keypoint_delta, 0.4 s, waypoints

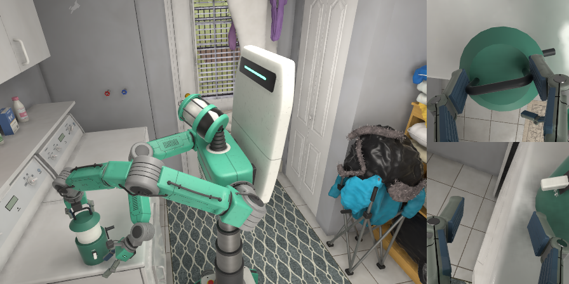R -476 956 720, -75 62 -25, -32 -1 95, 70. L -564 750 821, -16 94 30, 89 1 45, 65. Base. Camera 998, -2 48 88, 100 4 0

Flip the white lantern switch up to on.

R475488490500498497499498497 L499507499494499497511501505 B500500500
